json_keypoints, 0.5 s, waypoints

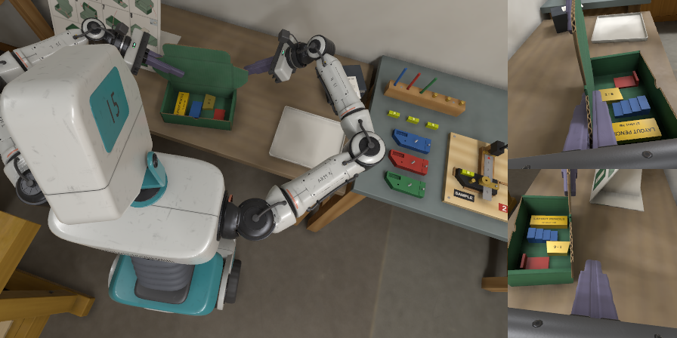R 552 -150 131, 12 76 -64, 99 -16 0, 0. L 516 67 116, 3 -86 -50, -100 -4 0, 2. Base. Camera -96 -227 929, 37 1 -93, 15 -99 5
{"right": {"points": [538.2, -240.4, 208.2, 542.5, -148.0, 131.1, 562.2, -151.2, 131.0]}, "left": {"points": [512.0, 170.7, 176.6, 504.8, 66.5, 116.4, 527.3, 67.4, 116.4]}, "base": [0.0, 0.0, 0.000]}

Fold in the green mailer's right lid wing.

{"right": {"points": [530.1, -228.0, 206.9, 488.7, -137.6, 129.8, 564.6, -134.9, 129.6]}, "left": {"points": [511.6, 171.1, 177.2, 505.4, 67.0, 117.1, 525.8, 67.7, 117.2]}}
